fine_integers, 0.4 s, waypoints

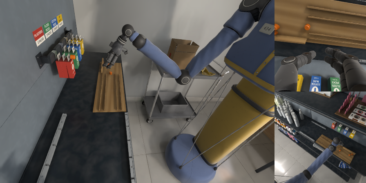R 913 -397 136, 50 -4 -87, 5 100 -1, 28, tips 0 -25 176, 15 25 178, -15 24 178. Base. Camera 974 444 583, -29 -73 -63, -96 25 14
91311,-39684,13567,542,26168,-348,2756,0,-2544,17633,1517,2487,17785,-1517,2436,17782,0,0,0

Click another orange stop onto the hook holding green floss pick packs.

87224,-46295,8431,394,30417,-131,2767,0,-2498,17654,1517,2499,17782,-1517,2405,17790,4,-12,1
